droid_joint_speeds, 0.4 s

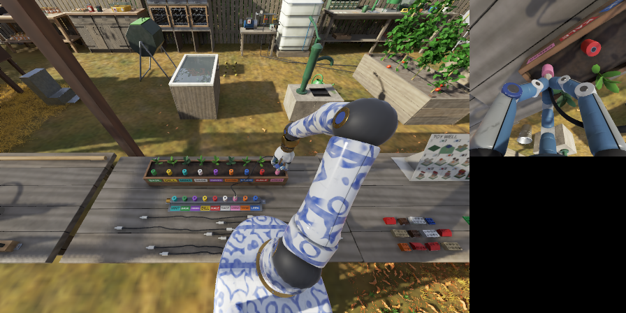R joints 30 33 23 111 -20 39 -22, 487 -87 154, 2 0 -100, 89 45 2, 3, tips 0 -6 146, 8 6 146, -11 7 146. Torso joints 588. Base. Head 0 51. Camera 13 151 826, 63 0 -78, 0 -100 0

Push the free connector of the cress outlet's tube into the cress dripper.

[0.00, 0.00, 0.00, 0.00, 0.00, 0.00, 0.00, 1.00, 0.000, 0.000, 0.000, 0.002, 0.001, 0.000, 0.000, 0.000, 0.000, 0.000, 0.000, 0.000, 0.000, 0.00, 0.00]
